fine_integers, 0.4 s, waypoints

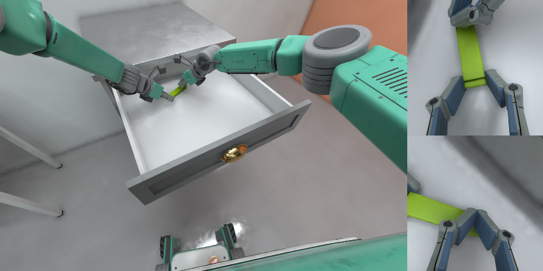R 748 -22 27, 50 48 -72, 77 -62 12, 0. L 683 42 16, 44 -47 -77, -73 -69 0, 28. Base. Camera 116 -13 466, 60 -10 -79, -17 -99 0
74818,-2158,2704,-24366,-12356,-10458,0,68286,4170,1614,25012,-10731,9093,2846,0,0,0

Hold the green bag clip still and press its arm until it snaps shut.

74846,-2255,1755,-24460,-12407,-10349,48,68316,4154,1564,25015,-10746,9086,2280,6,-1,-3
